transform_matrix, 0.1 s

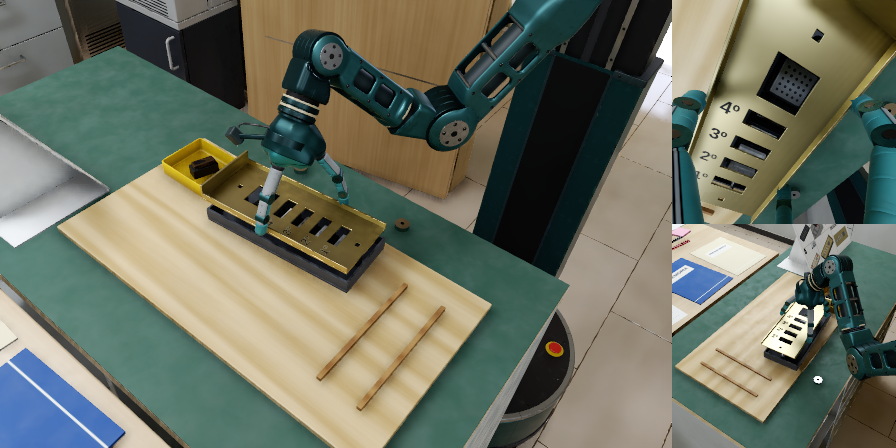R 480 -250 931, -1 1 -100, -100 -9 1, 148, tips 0 -91 149, 71 41 152, -70 40 153. Base. Camera 1028 234 1591, -58 -42 -70, -62 78 4
matrix: 0.090 -0.996 -0.015 0.480 -0.996 -0.090 0.007 -0.250 -0.008 0.014 -1.000 0.931; gripper: 0.148; thumb: 0.000 -0.091 0.149; index: 0.071 0.041 0.152; middle: -0.070 0.040 0.153
base: 0.000 0.000 0.000

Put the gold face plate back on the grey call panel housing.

matrix: 0.090 -0.996 -0.023 0.472 -0.996 -0.090 0.009 -0.252 -0.011 0.022 -1.000 0.931; gripper: 0.138; thumb: 0.000 -0.073 0.155; index: 0.068 0.033 0.154; middle: -0.067 0.030 0.155
